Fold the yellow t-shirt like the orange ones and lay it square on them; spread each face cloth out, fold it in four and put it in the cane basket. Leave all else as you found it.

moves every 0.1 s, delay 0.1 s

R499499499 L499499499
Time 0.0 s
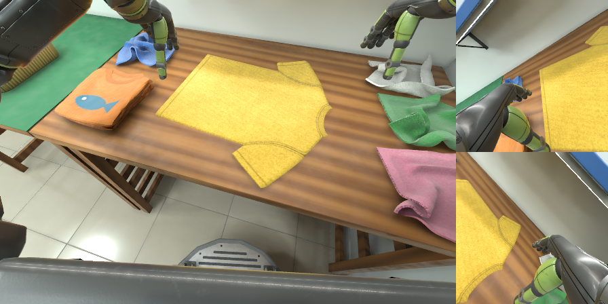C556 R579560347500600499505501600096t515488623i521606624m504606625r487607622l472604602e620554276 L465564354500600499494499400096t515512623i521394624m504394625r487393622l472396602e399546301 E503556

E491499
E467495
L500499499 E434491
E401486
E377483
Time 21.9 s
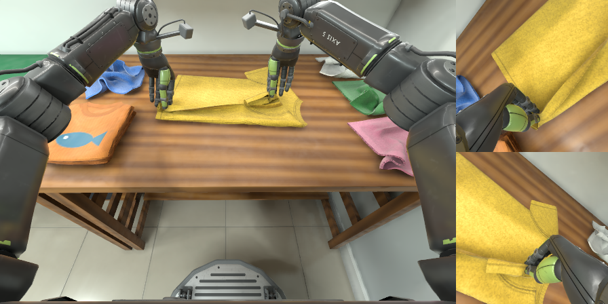C552 R533590374495591459510541590000t515541625i522552626m506551626r487547621l472549609e576546308 L454593363494580440491439421000t516460625i522448626m504451624r488452622l473451610e419552307 E500552

L500501498499500500500
R500500499
L500498499
hold
hold
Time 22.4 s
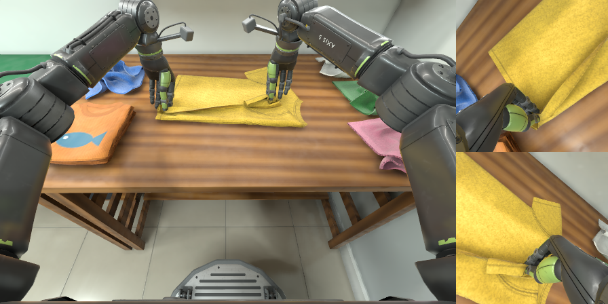C552 R533592374494590456510544589000t515541625i522552626m506551626r487547621l472549609e574547309 L454594363494578438492438422000t516460625i522448626m504451624r488452622l473451610e419553307 E500552

hold
hold
R500494496501500499500
R500489493503499499500
R499484488504499499500
R499481484504500500500
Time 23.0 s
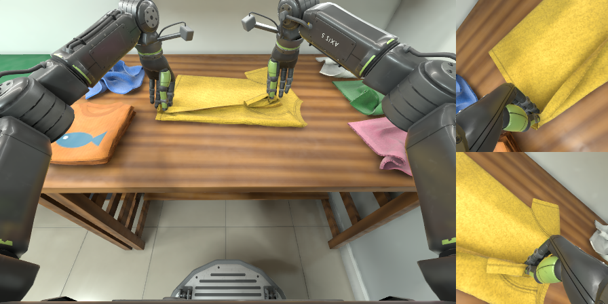C552 R533590372496591459510541591000t515541625i522552626m506551626r487547621l472549609e576546308 L454593363494578438491438422000t516460625i522448626m504451624r488452622l473451610e420553307 E500552

R499481482505500500500
R498482482505500499500
R498483481504500499500
R498483480504500499500
R499484479505500500500
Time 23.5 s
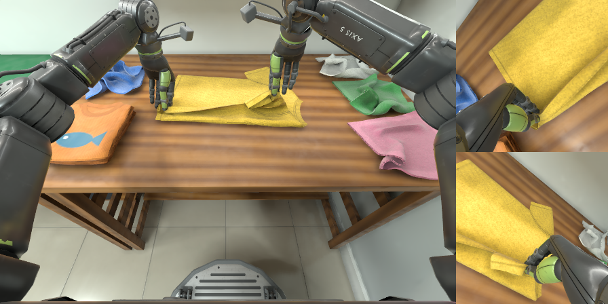C552 R532581363497594467510533594000t515541625i522552626m506551626r487547621l472549609e585543305 L454593363494578438492438422000t516460625i522448626m504451624r488452622l473451610e419553307 E500552

R498485477505500500500
R499487477503500500500
R499490477502500500500
R499494474
R499498474
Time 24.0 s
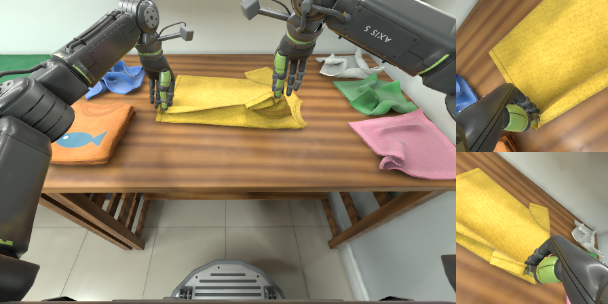C552 R531574352497597474510526596000t515541625i522552626m506551626r487547621l472549609e592540301 L454593363494578438492438422000t516460625i522448626m504451624r488452622l473451610e420553307 E500552

R500500484
R500501496
R501505510497500500500
R502509521496500500500
R502511525496500500500
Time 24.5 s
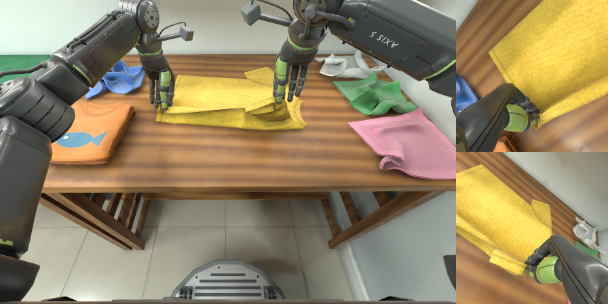C552 R531576350497596472511529595000t515541625i522552626m506551626r487547621l472549609e594541300 L454593363494578438492438422000t516460625i522448626m504451624r488452622l473451610e420553308 E500552

R503511523497500500500
R502511521497499500500
R502511520497500500500
R502512520497500501500
R502513519497500501500
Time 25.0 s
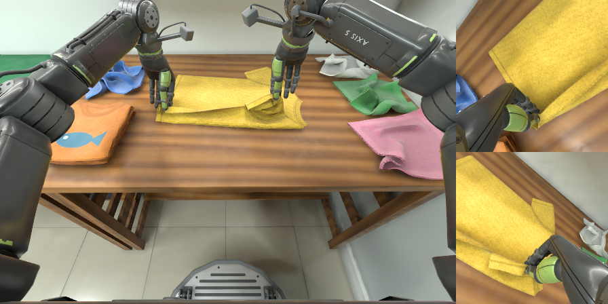C552 R532583362497593465510535593000t515541625i522552626m506551626r487547621l472549609e588543304 L454593363494578438492438422000t516460625i522448626m504451624r488452622l473451610e419553307 E500552

R503515518497500500500
R502515517497500500500
R501513514497500500500
R501512511497500500500
R501510508498500501500
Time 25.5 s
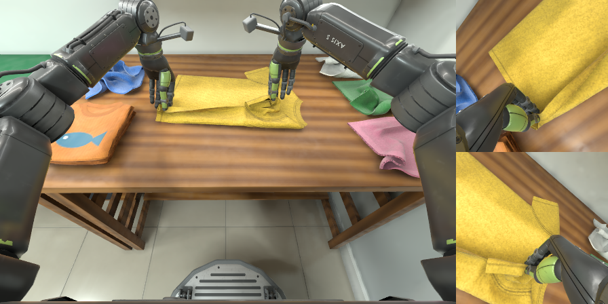C552 R533591371496591458509542590000t515541625i522552626m506551626r487547621l472549609e579546307 L454593363494578438492438422000t516460625i522448626m504451624r488452622l473451610e419553307 E500552

R501507506498500501500
hold
hold
hold
hold
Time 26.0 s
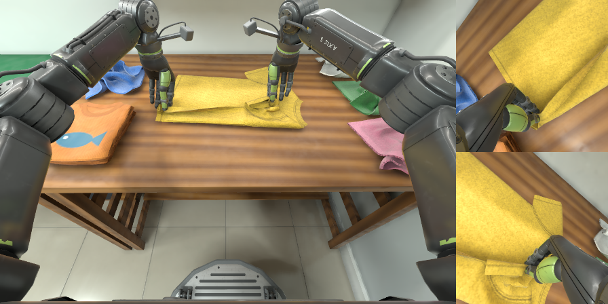C552 R534593373495590456509544589000t515541625i522552626m506551626r487547621l472549609e576548309 L454593363494578438492438422000t516460625i522448626m504451624r488452622l473451610e419553307 E500552

hold
R501499502 L500499500
R501499505501501500500 L500499501
R500499506 L501499501
R501499506 L501499501
R501498506 L500499501
